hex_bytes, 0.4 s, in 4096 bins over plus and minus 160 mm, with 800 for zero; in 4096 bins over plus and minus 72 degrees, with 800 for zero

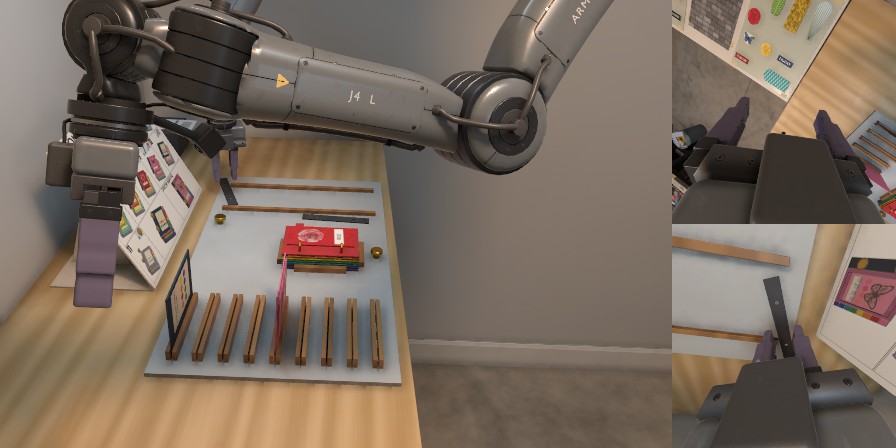R -237 620 1361, 0 100 0, -95 0 -31, 29. L -201 319 473, -11 93 -36, -30 31 90, 94. Base. Camera 1496, 2 48 88, 100 -4 0

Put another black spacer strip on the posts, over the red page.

82A7D898E7FF7FE7F3B1C800800800800800800000800800800
